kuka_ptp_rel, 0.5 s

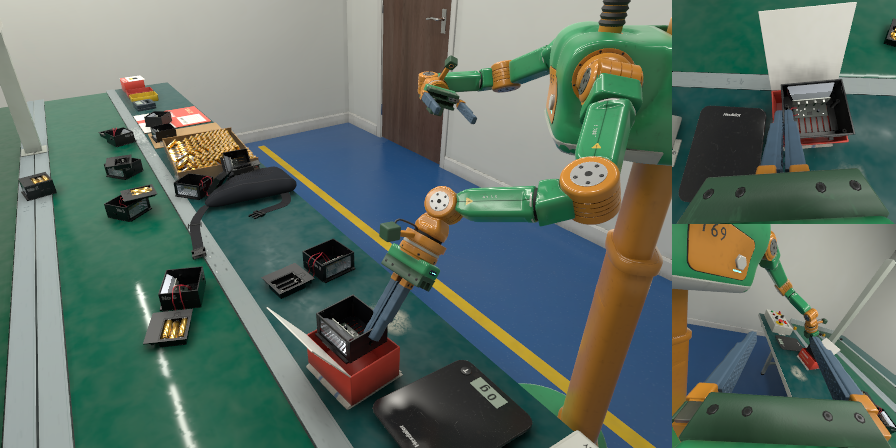R joints 49 44 -51 74 -33 92 -109, 320 -60 314, -37 93 -7, 87 37 32, 80. L joints 10 65 -27 92 24 -64 -100, 392 467 113, 39 50 -77, 80 -60 1, 2. Torso joints 864. Camera 270 1046 640, 26 -83 -49, -96 -28 -4

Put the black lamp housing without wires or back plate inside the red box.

R: PTP_REL {A1 -0.05, A2 0.07, A3 0.02, A4 0.10, A5 0.02, A6 -0.03, A7 -0.01}
L: PTP_REL {A1 1.44, A2 -9.08, A3 -3.90, A4 -13.59, A5 -7.41, A6 9.30, A7 0.01}
L: GRIP(2.7)
